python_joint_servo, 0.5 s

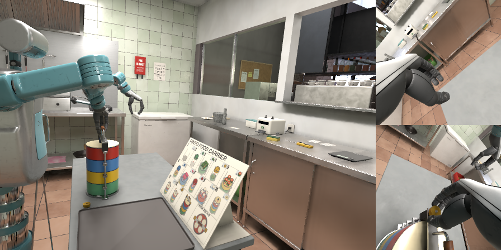R joints 115 26 -104 125 73 -49 49, 376 17 1055, 0 -1 -100, 52 85 -1, 22, tips 15 28 125, 24 65 125, 6 65 126. L joints 109 47 -93 92 72 -70 49, 598 250 1118, 0 0 -100, -100 0 0, 28, tips 15 -25 125, 21 -68 126, 4 -69 125. Torso joints 330. Base. Camera 273 -1104 1279, 45 88 -16, 89 -45 6
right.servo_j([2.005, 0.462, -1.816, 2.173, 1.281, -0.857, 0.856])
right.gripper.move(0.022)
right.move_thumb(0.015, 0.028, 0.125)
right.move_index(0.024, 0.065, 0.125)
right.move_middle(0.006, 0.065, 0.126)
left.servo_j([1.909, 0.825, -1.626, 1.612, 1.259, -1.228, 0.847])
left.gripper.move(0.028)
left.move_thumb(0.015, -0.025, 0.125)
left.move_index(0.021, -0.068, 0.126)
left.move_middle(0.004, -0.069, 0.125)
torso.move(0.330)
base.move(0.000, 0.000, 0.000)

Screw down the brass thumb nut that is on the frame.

right.servo_j([1.975, 0.416, -1.767, 2.224, 1.124, -1.066, 1.241])
right.gripper.move(0.005)
right.move_thumb(0.016, 0.044, 0.120)
right.move_index(0.023, 0.059, 0.123)
right.move_middle(0.007, 0.059, 0.122)
left.servo_j([1.908, 0.824, -1.626, 1.610, 1.259, -1.227, 0.847])
